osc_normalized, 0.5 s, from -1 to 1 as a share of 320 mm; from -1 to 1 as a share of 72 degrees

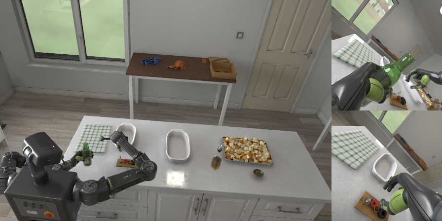R 512 -252 139, 0 -9 -100, 100 10 0, 28, tips 16 29 123, 23 71 125, 6 72 124, -10 40 64, -21 39 58. L 435 -69 117, 26 -96 -8, -97 -26 -2, 17, tips 15 -33 122, 21 -70 124, 4 -60 124, -13 -65 121, -28 -82 109. Base. Camera -673 -597 1367, 81 4 -59, 9 -99 6

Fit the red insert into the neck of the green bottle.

[0.004, -0.062, -0.232, -0.040, 0.010, -0.054, 0.16, -0.001, -0.026, 0.004, 0.002, 0.010, 0.000, 0.000, 0.007, 0.003, 0.000, 0.000, 0.000, 0.000, 0.000, 0.000, -0.002, -0.007, -0.108, 0.000, 0.000, 0.000, 0.96, 0.000, 0.000, 0.000, 0.000, 0.000, 0.000, 0.000, 0.000, 0.000, 0.000, 0.000, 0.000, 0.000, 0.000, 0.000, 0.000, 0.000, 0.000]
